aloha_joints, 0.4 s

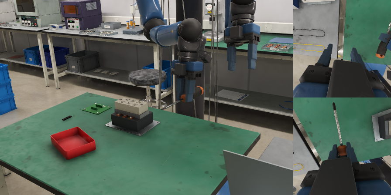R joints -32 27 77 -10 -97 63, 567 40 165, 20 -7 -98, -54 -84 -5, 26. L joints 0 18 112 0 -105 -34, 588 217 281, 42 0 -91, -51 -83 -23, 56. Torso joints 830. Base. Camera 1568 140 560, -91 -21 -36, -20 98 -5
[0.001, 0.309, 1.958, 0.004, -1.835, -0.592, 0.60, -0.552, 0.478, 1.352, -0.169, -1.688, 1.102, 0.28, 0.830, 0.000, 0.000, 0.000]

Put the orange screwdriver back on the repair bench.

[0.002, 0.309, 1.958, 0.004, -1.834, -0.592, 0.60, -0.552, 0.478, 1.352, -0.169, -1.687, 1.102, 0.15, 0.830, -0.001, 0.000, 0.000]
